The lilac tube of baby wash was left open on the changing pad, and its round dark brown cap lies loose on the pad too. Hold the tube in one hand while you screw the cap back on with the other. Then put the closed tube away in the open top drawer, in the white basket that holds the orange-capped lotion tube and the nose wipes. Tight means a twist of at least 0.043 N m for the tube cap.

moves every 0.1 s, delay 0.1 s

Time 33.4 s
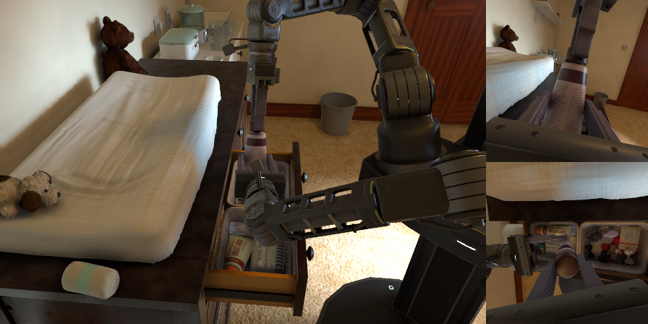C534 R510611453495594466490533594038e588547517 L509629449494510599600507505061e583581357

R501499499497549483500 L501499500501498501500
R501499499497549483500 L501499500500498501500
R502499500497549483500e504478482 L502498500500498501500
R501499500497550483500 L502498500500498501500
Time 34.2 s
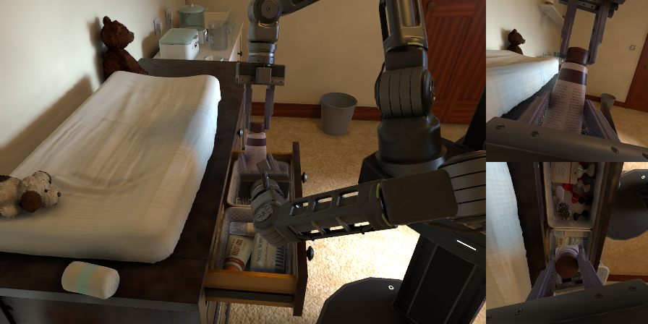C534 R510611453495594466600507505038e592526499 L509629449488509599599510511061e584579354

R502499500497550483500 L502498500501498501500
R501500500497549483500
R501500500498549483500 L502498499500498501500
R501499500498550483500 L501498499500498501500
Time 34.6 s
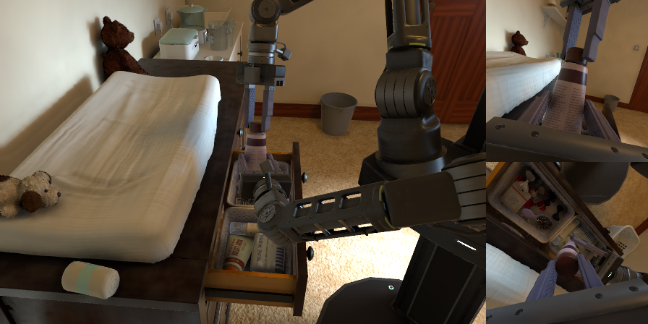C534 R510611453495594466573480435038e592519490 L509629449485509599598511514061e584578352

R501499500497550483500
R501500500497549483500 L502499500500498501500
R502500500498549483500
R502499500498550483500 L502498500501498501500
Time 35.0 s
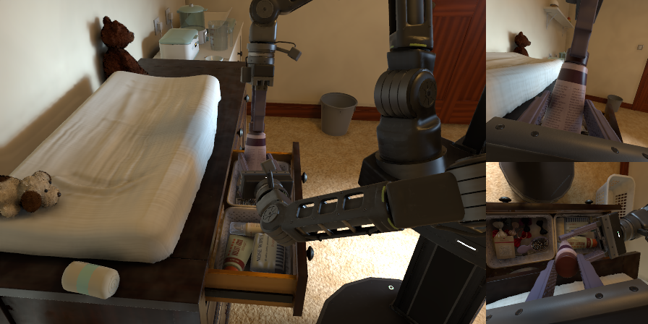C534 R510612453495594466501466406038e592516484 L509629449482509598598512517061e585577350

R501499500497550482500e498497493
R501499499497550482500 L501499500500498501500
R501500499498550483500 L501499500500498501500
R502500499498549483500
